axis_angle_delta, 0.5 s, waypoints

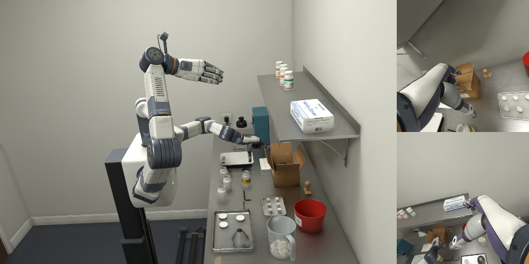R 338 -99 1709, 36 72 -60, 92 -37 11, 96, tips 15 -12 123, 21 106 124, 4 106 125, -13 107 122, -28 104 102. L 546 261 1166, 33 2 -94, -87 -38 -31, 72, tips 15 12 123, 16 -105 124, 6 -44 74, -10 -40 66, -21 -39 60. Camera 431 -1293 2007, -11 91 -40, 99 7 -11

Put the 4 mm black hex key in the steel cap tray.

right position: 0.0 0.0 0.0
left position: 0.0 -0.7 -0.1; rotation: 0.35 -0.65 -0.68 1.5; gripper: 7.2; thumb: 0.0 0.0 0.0; index: 0.0 0.0 0.0; middle: 0.0 0.0 0.0; ring: 0.0 0.0 0.0; little: -0.1 0.0 0.1
